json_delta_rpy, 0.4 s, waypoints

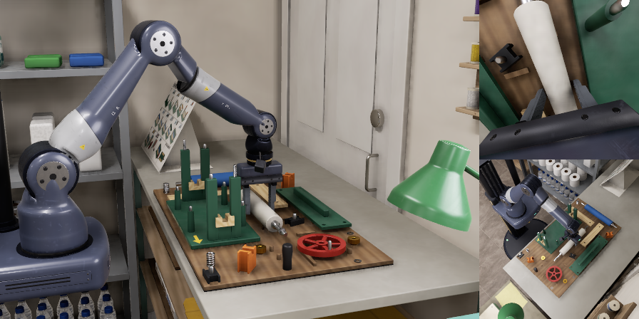R 571 89 916, 0 0 -100, -100 1 0, 55. Base. Camera 111 -1284 1415, 28 93 -25, 96 -29 -1

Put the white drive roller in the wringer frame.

{"arm": {"position": {"x": 0.3, "y": 0.1, "z": 0.2}, "rotation": {"roll": 0.0, "pitch": 0.1, "yaw": 0.0}, "grip": 0.32}, "base": {"forward": 0.0, "left": -0.1, "turn_left": 0.0}}
